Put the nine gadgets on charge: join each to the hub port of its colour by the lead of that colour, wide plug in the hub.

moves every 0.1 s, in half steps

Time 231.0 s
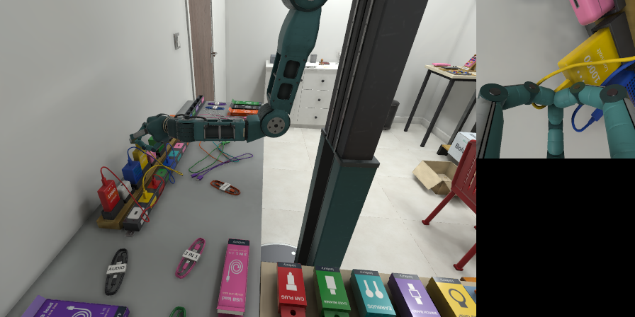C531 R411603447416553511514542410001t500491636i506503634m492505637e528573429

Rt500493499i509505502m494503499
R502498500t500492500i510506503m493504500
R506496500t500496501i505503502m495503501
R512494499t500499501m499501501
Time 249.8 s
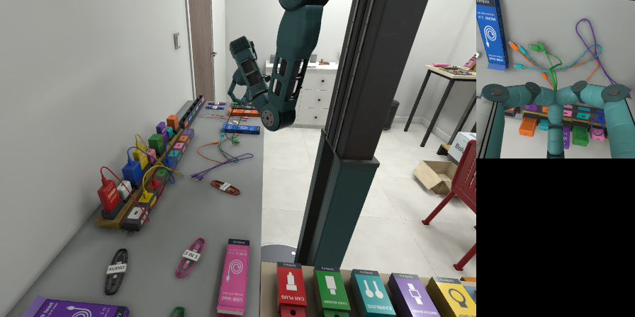C531 R504586500488598513448505415000t500492637i508504637m493504637e533573439

R464540472496504498500
R464538472496504500500
R462538470496504500500
R464540470496502498500
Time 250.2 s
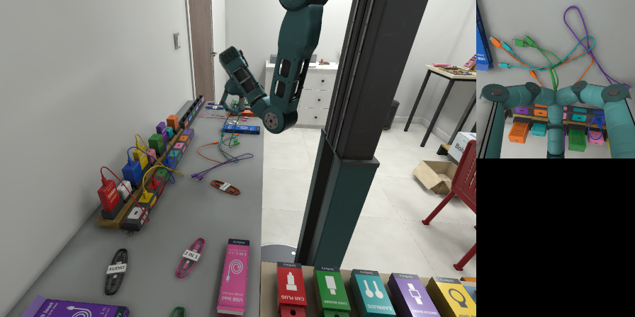C531 R497594494489599511446503416000t500492637i508504637m493504637e534573435

R464540470496502498500
R464538472496504500500
R464538472496504500500
R464538472496502498500
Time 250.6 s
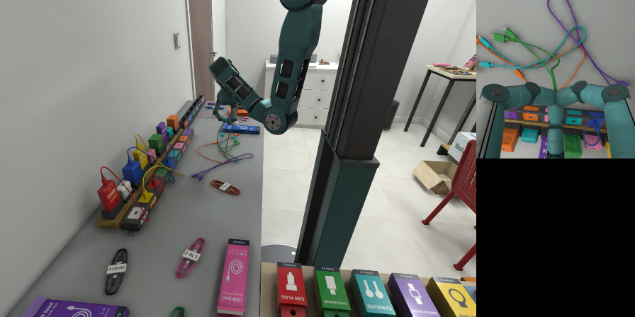C531 R489603488491599508444502417000t500492637i508504637m493504637e534573434

R464538470496502498500
R464540472496502500500
R466542472496502500500
R466542474496502498500
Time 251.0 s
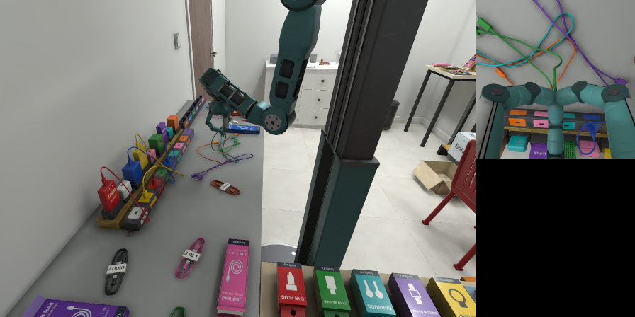C531 R482611482492600506443500418000t500492637i508504637m493504637e532573434

R468542474
R468544474498502498500
R468546472498502496500
R468544474498502496500
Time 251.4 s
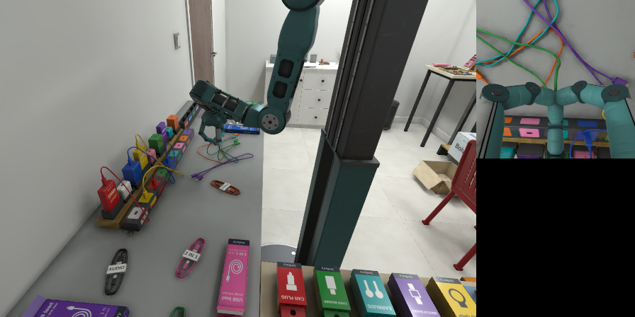C531 R476620477495600504442500419000t500492637i508504637m493504637e529573434

R468544474498502498500
R470544474498502498500
R468544474498502498500
R470544474496502498500
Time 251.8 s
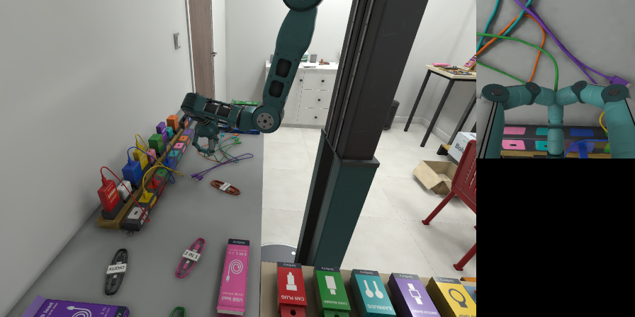C531 R469629471496600503440500420000t500492637i508504637m493504637e524572435

R470544474
R475544475498500496500
R477540477498500496500
R481534481
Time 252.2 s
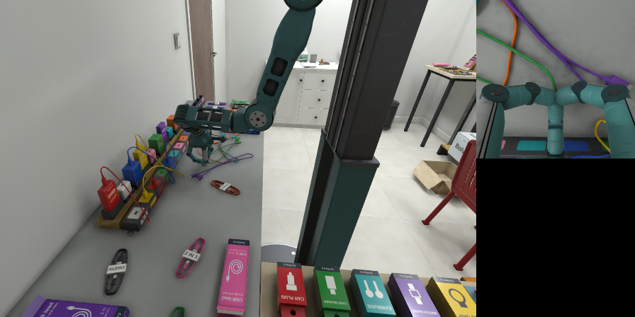C531 R464638466499600501440500420000t500492637i508504637m493504637e518571435

R483528487498500498500
R487522489
R491516490
R496510494498500500500t500503496i495497494m505497495
